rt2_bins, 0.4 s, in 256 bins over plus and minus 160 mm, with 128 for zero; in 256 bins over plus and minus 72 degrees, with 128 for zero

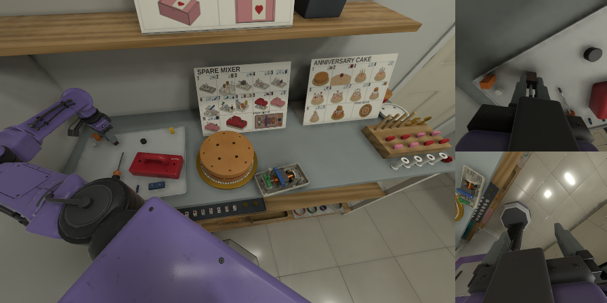R 341 -319 375, 0 0 -100, 0 -100 0, 94. L 246 739 43, 0 0 -100, 3 -100 0, 21. Base. Head 31 55. Camera 112 37 624, 49 29 -82, 52 -86 0

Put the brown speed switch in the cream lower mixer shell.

0 128 128 128 128 128 128 0 136 107 151 128 128 124 255 128 128 128 128 128
